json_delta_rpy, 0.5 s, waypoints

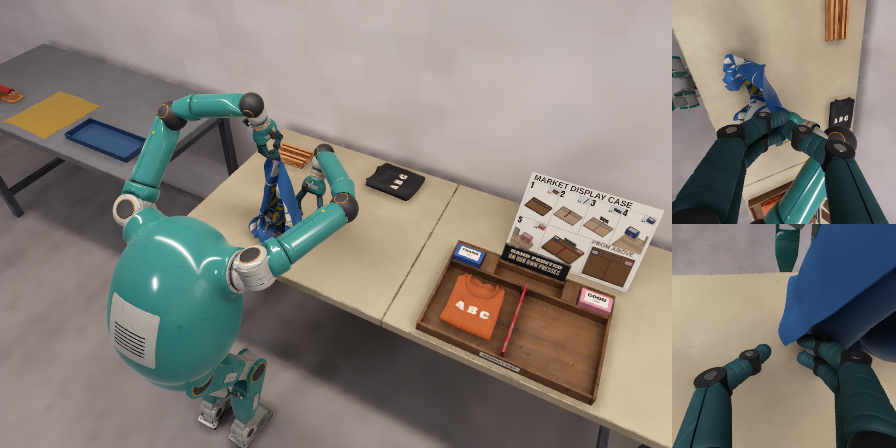R 481 -141 923, -53 6 -85, 0 100 7, 28, tips 0 -23 145, 12 22 147, -12 22 147. L 466 -47 1184, 34 1 -94, 93 -17 34, 0, tips 0 4 143, 12 -3 145, -12 -6 146. Base. Camera -584 -892 2176, 61 36 -71, 49 -87 -1

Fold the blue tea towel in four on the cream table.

{"right": {"position": {"x": -4.3, "y": 1.6, "z": -2.0}, "rotation": {"roll": -0.3, "pitch": -0.1, "yaw": -18.4}, "grip": 0.27, "thumb": {"thumb_x": 0.0, "thumb_y": -2.4, "thumb_z": 0.0}, "index": {"index_x": 0.0, "index_y": 2.5, "index_z": 0.0}, "middle": {"middle_x": 0.0, "middle_y": 2.5, "middle_z": 0.0}}, "left": {"position": {"x": -0.1, "y": -0.1, "z": 0.1}, "rotation": {"roll": -0.1, "pitch": 0.6, "yaw": 0.7}, "thumb": {"thumb_x": 0.0, "thumb_y": -6.0, "thumb_z": -3.0}, "index": {"index_x": 0.0, "index_y": 3.5, "index_z": -1.4}, "middle": {"middle_x": 0.0, "middle_y": 6.5, "middle_z": -3.1}}, "base": {"forward": 0.0, "left": 0.1, "turn_left": 0.0}}
